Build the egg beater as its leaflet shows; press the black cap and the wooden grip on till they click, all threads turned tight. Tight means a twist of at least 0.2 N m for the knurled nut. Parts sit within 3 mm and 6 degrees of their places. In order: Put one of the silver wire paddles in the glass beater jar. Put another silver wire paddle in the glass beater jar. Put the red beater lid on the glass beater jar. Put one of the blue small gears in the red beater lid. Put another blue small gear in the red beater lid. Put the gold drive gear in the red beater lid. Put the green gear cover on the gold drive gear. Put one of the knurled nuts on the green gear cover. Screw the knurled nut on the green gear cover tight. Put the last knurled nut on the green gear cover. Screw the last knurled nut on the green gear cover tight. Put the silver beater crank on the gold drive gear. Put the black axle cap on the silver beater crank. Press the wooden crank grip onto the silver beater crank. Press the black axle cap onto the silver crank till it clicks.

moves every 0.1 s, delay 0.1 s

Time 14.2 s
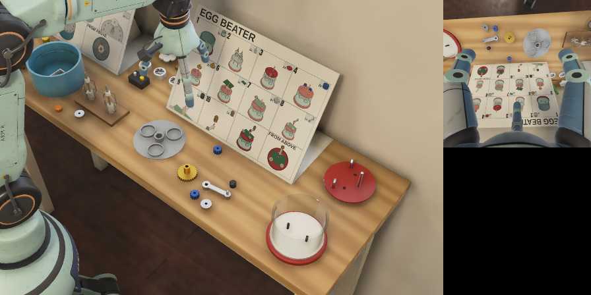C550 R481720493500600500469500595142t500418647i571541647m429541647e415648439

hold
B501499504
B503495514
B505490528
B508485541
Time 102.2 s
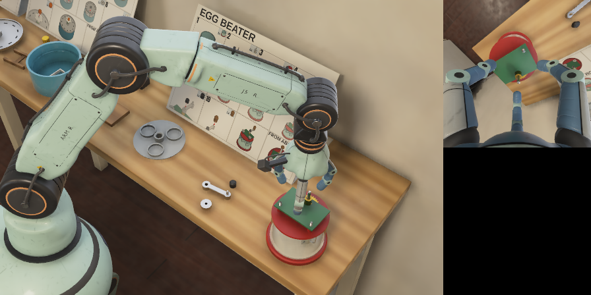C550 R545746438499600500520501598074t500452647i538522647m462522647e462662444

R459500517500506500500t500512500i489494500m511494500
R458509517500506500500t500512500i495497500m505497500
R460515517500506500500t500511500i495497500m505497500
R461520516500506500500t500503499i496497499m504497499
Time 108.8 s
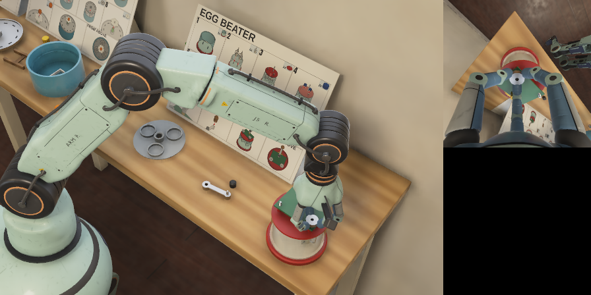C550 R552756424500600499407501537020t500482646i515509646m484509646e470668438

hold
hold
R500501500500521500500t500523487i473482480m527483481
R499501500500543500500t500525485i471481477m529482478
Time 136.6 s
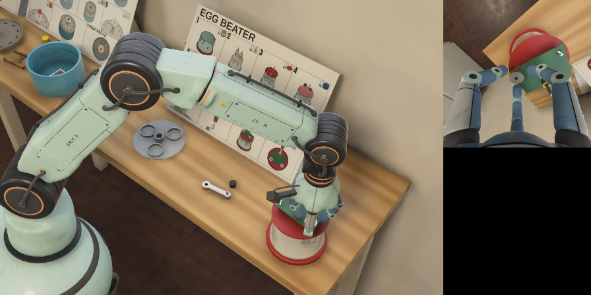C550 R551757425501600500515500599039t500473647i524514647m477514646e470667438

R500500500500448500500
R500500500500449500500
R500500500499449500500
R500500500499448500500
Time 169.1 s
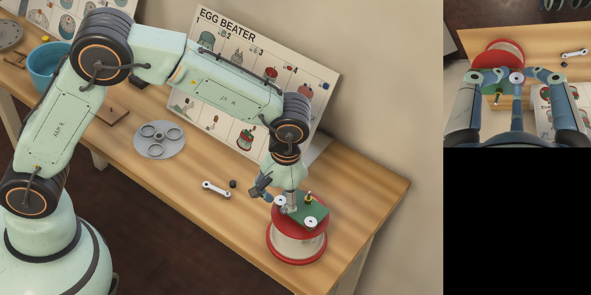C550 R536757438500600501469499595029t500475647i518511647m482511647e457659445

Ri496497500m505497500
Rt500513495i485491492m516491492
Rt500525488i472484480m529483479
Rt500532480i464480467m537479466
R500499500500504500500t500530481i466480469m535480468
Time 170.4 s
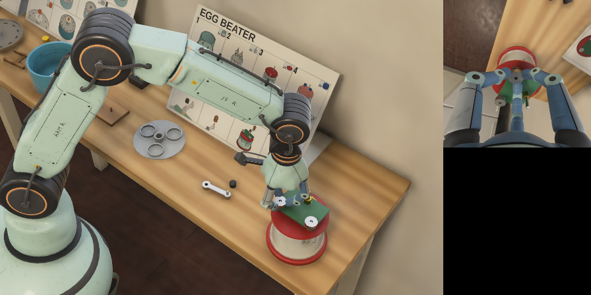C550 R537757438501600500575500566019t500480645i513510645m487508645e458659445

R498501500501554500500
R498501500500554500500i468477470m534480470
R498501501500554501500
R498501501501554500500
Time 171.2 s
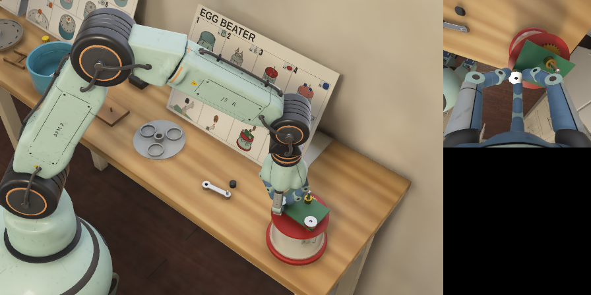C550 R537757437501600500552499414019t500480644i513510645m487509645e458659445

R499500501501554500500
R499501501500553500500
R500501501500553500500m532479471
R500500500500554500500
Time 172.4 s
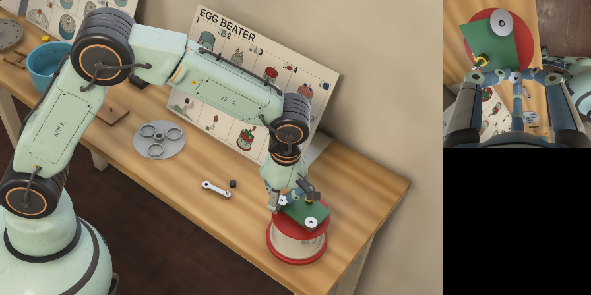C550 R536757438500600500400500491019t500479645i514509645m487508645e458659445

Rt500523488i474482479m526483480
Rt500508497i490493495m510494495
Rt500499500i501500500m499500500
Rt500497500i502501500m498501500
Rt500495500i504502500m497502500
Rt500493500i509504500m492505500
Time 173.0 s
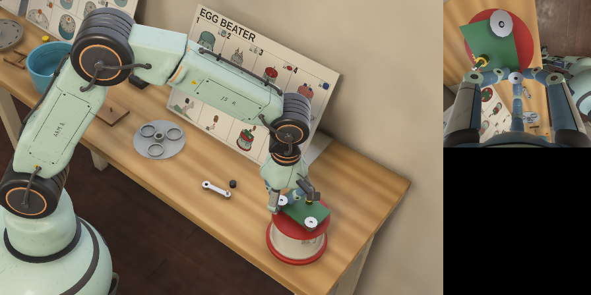C550 R536757438500600500400500491024t500477645i516510645m484510646e458659445

Rt500494501i510504501m490505500
Rt500498501i506503501m492504501
R500499500500496500500m497501501
R500499500500478500500t500501501
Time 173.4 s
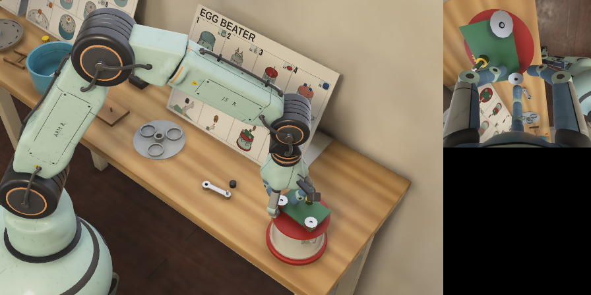C550 R536758438500600500400500490041t500471646i524514646m475515646e458659445

R500499501500459500500
R501499501500451500500
R501498501500449500500
R500499501500449500500
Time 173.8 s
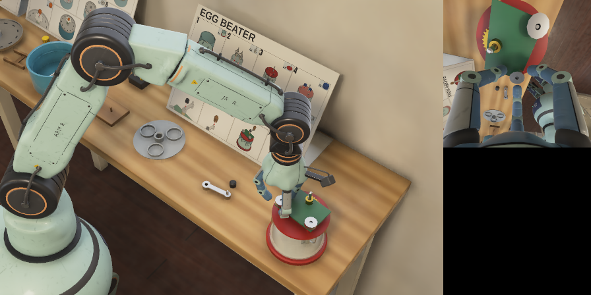C550 R537757438500600500424500435040t500472647i524514646m476514647e458659445

R500500501500448500500
R500500500500448500500
R500500500500449500500
R500500500500449500500
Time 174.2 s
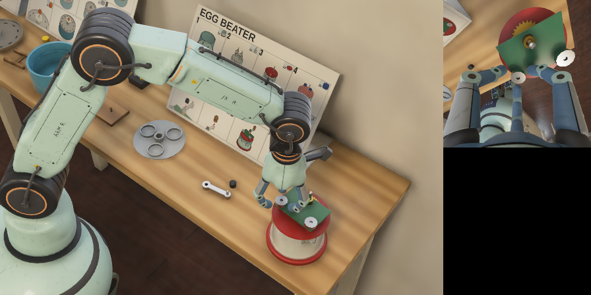C550 R537757438501600500492500400040t500472647i524514646m476514647e458659445

R500500500500448500500
R500500500500448500500
R500500500500449500500
R500500500499449500500
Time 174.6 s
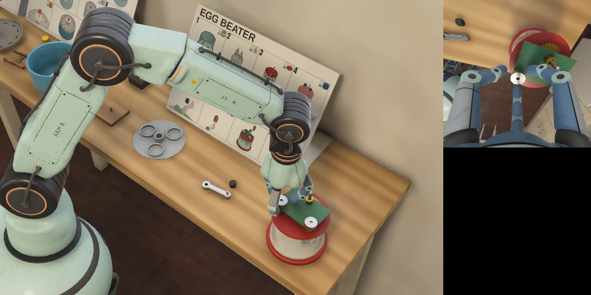C550 R537757438501600500566500425040t500472647i524514646m476514647e458659445

R500500500499449500500
R500500500500448500500
R500500499500448501500
R500500499500449501500
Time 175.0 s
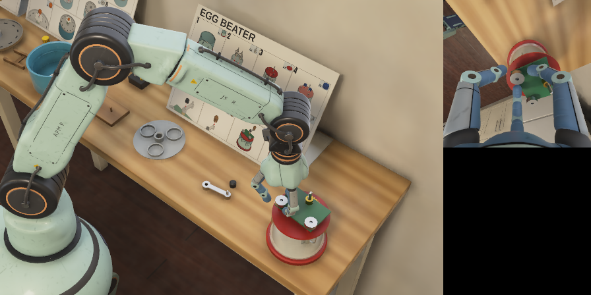C550 R537757438501600500600499493040t500472647i524514646m476514647e457659445

R500500500500449500500
R500500501500449500500
R500500500500449500500
R500500500500448500500
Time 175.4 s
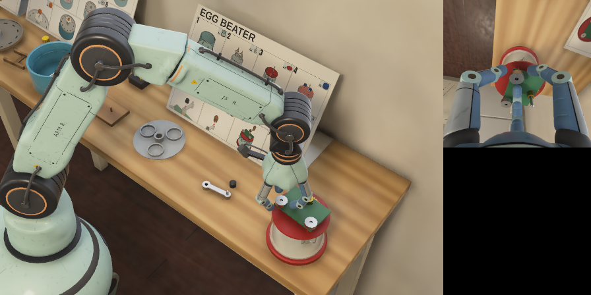C550 R537757438500600501569499573040t500472647i524514646m476514647e458659445

R500500500499448500500
R500500500499449500500
R500500500500449500500
R500500500500449500500
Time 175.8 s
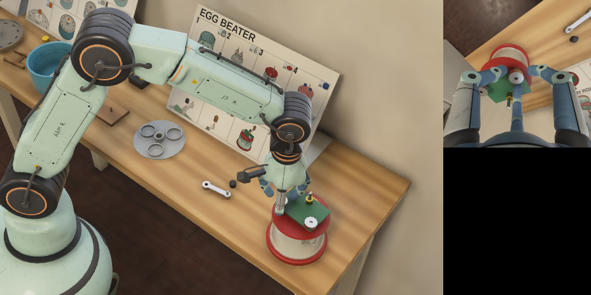C550 R537757438500600500507500600040t500472647i524514646m476514647e458659445

R500500500500449500500
R500500500500449500500
R500500500500449500500
R500500500500448500500
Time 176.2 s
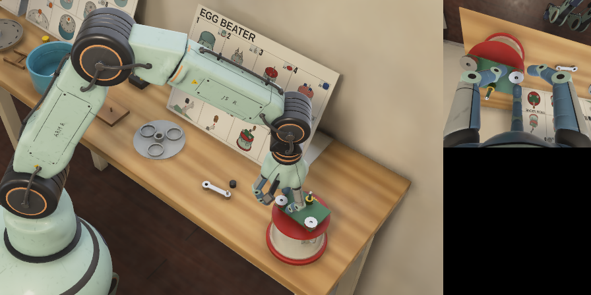C550 R537757438500600500434500575040t500472647i524514646m476514647e458659445

R500500500500453500500
R500500500500470500500
hold
hold
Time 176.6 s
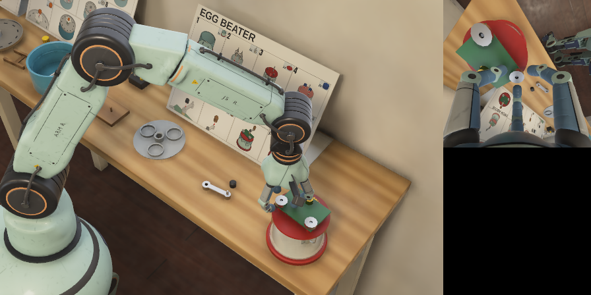C550 R537757438500600500404500529040t500472647i524514646m476514647e458659445

Rt500506500i496497500m505497500
Rt500512500i490494500m510494500
hold
Rt500505498i495497498m506496498
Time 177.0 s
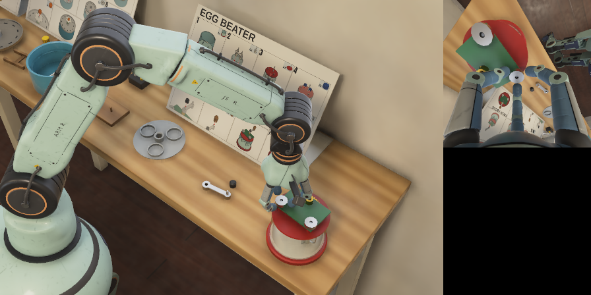C550 R537757438500600500404500529027t500479647i519511647m481511647e458659445

Rt500512493i485491490m516491490
Rt500521487i474484481m526485481
R500500500500503500500t500524486i471483478m529483478
R500500500500519500500t500527483i467481474m532481473
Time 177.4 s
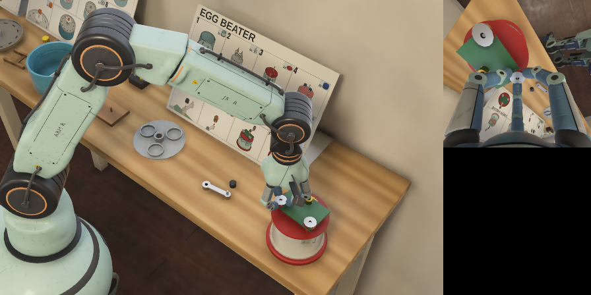C550 R537757438500600500405500530020t500482645i516509645m485509645e458659445

R500500500500537500500t500528482i466481472m533480472
R500501499500545500500
R500501499500547500500
R499501500500547500500
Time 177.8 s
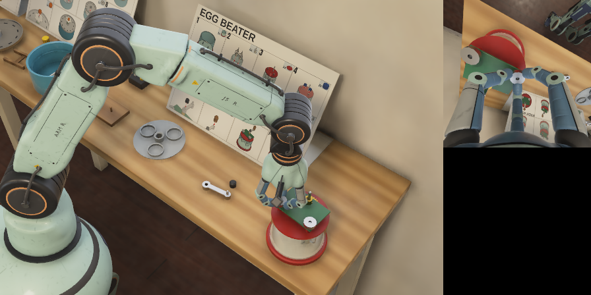C550 R537757438500600500441500581019t500483645i516509645m485509645e458659445

R499501500500547500500
R499501500500546500500
R499501499500546500500
R499501499500547500500
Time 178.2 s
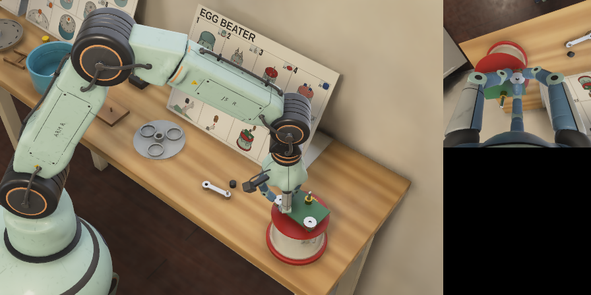C550 R537757438501600500500500600019t500483645i516509644m485509645e458659445

R499501500500547500500
R499501500500546500500
R499501499501546500500
R499501499501547500500
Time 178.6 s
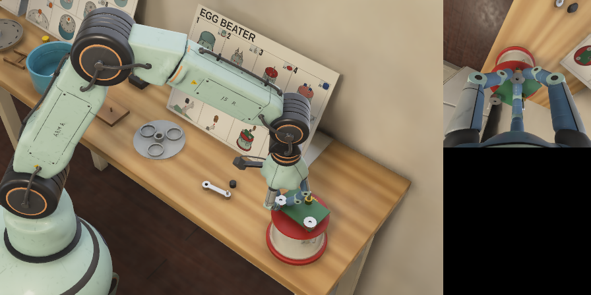C550 R537757438501600500565500576019t500483644i516510644m485509645e458659445

R499501499500547500500
R500500499500542500500
R500500499500538500500
R499501498500537500500
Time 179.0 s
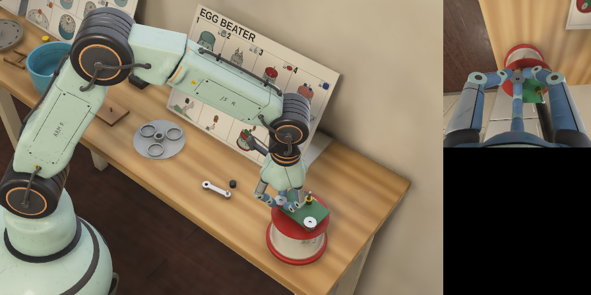C550 R536757438501600500598499519019t500483644i516509644m486510645e457659445

R499501498501536500500
R500500498501536500500
R500500498500537500500t500527483i464483472m530477472
R500500498500537500500
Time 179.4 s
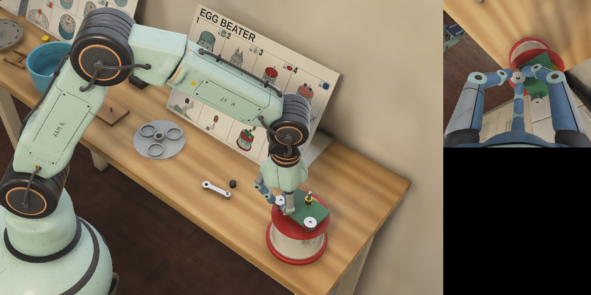C550 R536757437501600500591500458019t500483644i520506645m490512644e458659444

R500500498500537500500i461487471m526475474
R500500498500537500500
R500500497500534500500i459489471m524474475
R500500497500521500500
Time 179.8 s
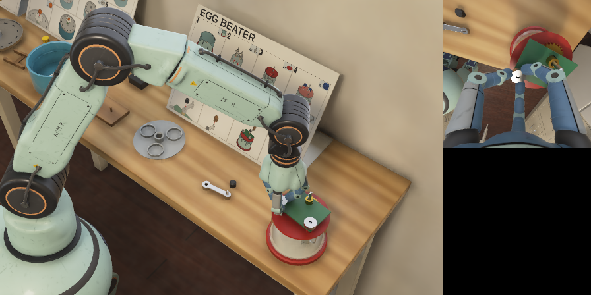C550 R536757437500600500561500421020t500483645i522503645m492512643e458659444

Rt501528483i457492471m521473476
Rt501528483i456493471
Rt501528483i455494470m520472476
Rt501522488i462492477m520479482
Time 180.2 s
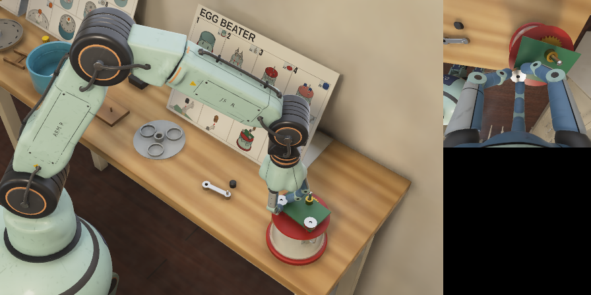C550 R536757437500600501551500414020t500482645i522503645m491510643e457659444

Rt500507497i487497495m508496496
R501499497t500499500i501500500m501503500
Rt500497500i502501500m499504500
Rt500496500i502503500m497506500
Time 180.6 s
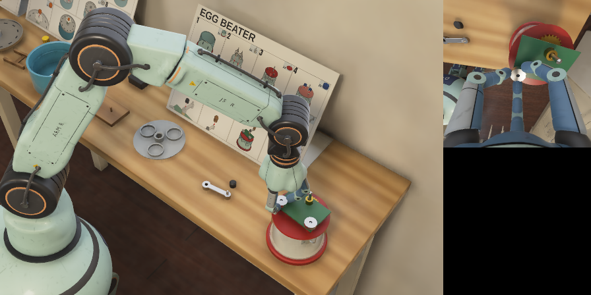C550 R536757437500600501551500414023t500480646i525502645m489507644e457659444

Rt500491500i504510501m487510502
Rt500489501i505511501m487507503
Ri501510501m489503503
Rt500497501i499505501m494500502
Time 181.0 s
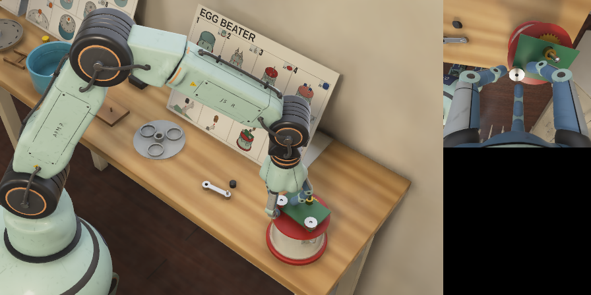C550 R536757436500600500551500414043t500470646i529511646m478516646e457659444

Rt500501500i497502500
Ri498501500m498500500
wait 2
R501499503t500502500i497498499m504497499
R502498505t500509498i488493496m513492496
